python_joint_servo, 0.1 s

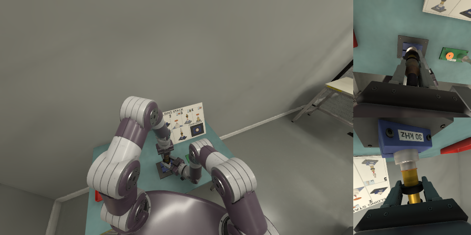R joints -34 53 54 81 -31 -82 -5, 369 155 120, 40 88 -26, -91 41 0, 51. L joints -7 16 36 109 1 19 -143, 369 152 190, 0 0 -100, 52 -86 0, 33. Torso joints 792. Base. Camera 23 16 891, 70 13 -70, 19 -98 0
right.servo_j([-0.591, 0.931, 0.938, 1.418, -0.541, -1.438, -0.079])
right.gripper.move(0.051)
left.servo_j([-0.118, 0.276, 0.630, 1.909, 0.009, 0.324, -2.490])
left.gripper.move(0.033)
torso.move(0.792)
base.move(0.000, 0.000, 0.000)

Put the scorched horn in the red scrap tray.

right.servo_j([-0.592, 0.931, 0.938, 1.418, -0.541, -1.438, -0.078])
right.gripper.move(0.041)
left.servo_j([-0.118, 0.276, 0.629, 1.910, 0.009, 0.324, -2.106])
left.gripper.move(0.000)
